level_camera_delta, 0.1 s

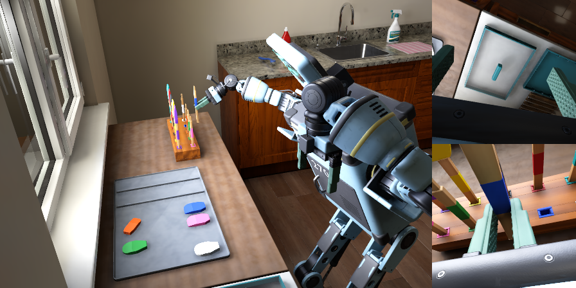R -134 724 1776, -85 48 -19, -21 2 98, 17. L 216 517 789, 0 100 0, 38 0 -92, 110. Base. Camera 903, -3 47 88, 100 6 0

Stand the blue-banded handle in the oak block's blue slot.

R501504506502500502483 L500501499500500500500 B500500500
